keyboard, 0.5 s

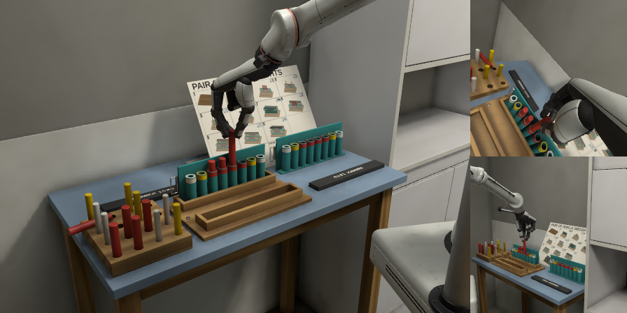R -11 370 1077, -3 100 2, -86 -3 51, 7, tips 21 52 176, 34 79 178, 8 81 178, -14 61 79, -31 60 72. Base. Camera 1357, -1 38 93, 100 1 0

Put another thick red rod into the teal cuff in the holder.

> a1 f45 w3 k1 l1 x7
